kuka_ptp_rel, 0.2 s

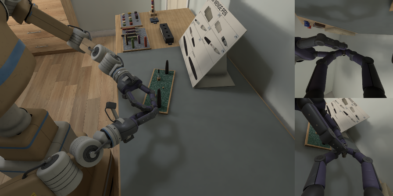R joints 34 17 -36 85 -25 -12 83, 573 -26 113, 67 72 -20, 64 -42 64, 7, tips 0 -11 146, 0 13 146. L joints 41 18 -53 86 -11 -17 -35, 569 -13 121, 68 -70 -21, 67 72 -20, 5, tips 0 11 146, 0 -11 146. Torso joints 459. Base. Camera 598 -392 560, -7 69 -72, 100 5 -5

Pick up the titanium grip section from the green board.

R: GRIP(0.0)
L: GRIP(0.0)
L: SET_thumb({thumb_x 0.0, thumb_y 12.0, thumb_z 5.0})
L: SET_index({index_x 0.0, index_y -18.1, index_z 8.0})
